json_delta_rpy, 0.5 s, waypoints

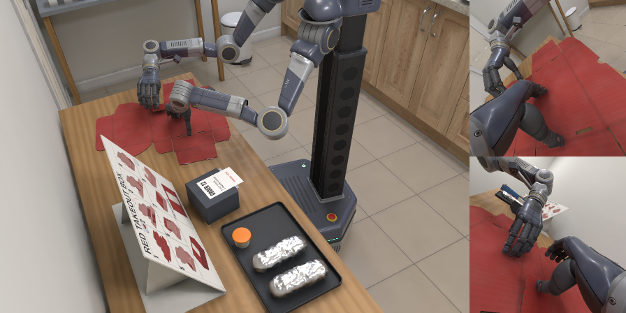R 606 -35 49, 11 52 -85, 18 83 53, 54, tips 15 11 124, 21 80 125, 4 80 125, -12 81 122, -27 83 109. L 515 66 15, 2 -2 -100, -14 99 -3, 96, tips 16 10 122, 21 -104 125, 4 -107 125, -12 -107 122, -28 -104 103. Base. Camera 558 1266 916, -13 -73 -67, -97 24 -6

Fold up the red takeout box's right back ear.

{"right": {"position": {"x": 0.7, "y": 1.9, "z": -7.8}, "rotation": {"roll": 0.1, "pitch": 0.0, "yaw": 0.0}, "thumb": {"thumb_x": -0.4, "thumb_y": 1.2, "thumb_z": 0.1}, "index": {"index_x": 0.3, "index_y": -0.4, "index_z": 0.2}, "middle": {"middle_x": 0.0, "middle_y": 0.2, "middle_z": 0.0}, "ring": {"ring_x": 0.0, "ring_y": -0.2, "ring_z": 0.0}, "little": {"little_x": 0.2, "little_y": 0.5, "little_z": 0.0}}, "left": {"position": {"x": -1.4, "y": -1.1, "z": -11.3}, "rotation": {"roll": 1.4, "pitch": 0.8, "yaw": -0.1}, "thumb": {"thumb_x": -0.2, "thumb_y": -2.5, "thumb_z": 1.2}, "index": {"index_x": 0.3, "index_y": -1.3, "index_z": -0.3}, "middle": {"middle_x": -0.7, "middle_y": -4.8, "middle_z": 0.5}, "ring": {"ring_x": 0.0, "ring_y": -0.2, "ring_z": 0.0}, "little": {"little_x": -0.3, "little_y": -0.4, "little_z": -0.3}}, "base": {"forward": -0.1, "left": -0.1, "turn_left": 0.0}}
